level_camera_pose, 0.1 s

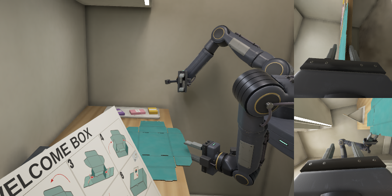R 175 200 1052, -22 -9 -97, 3 99 -10, 56. L 178 412 781, -71 5 70, 7 100 1, 40. Base. Camera 1222, 1 26 97, 100 -4 0
R544550513478491403503599490056 L544603445429505570507600501040 B500500500

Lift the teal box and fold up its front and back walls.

L542603447429505570507600501040
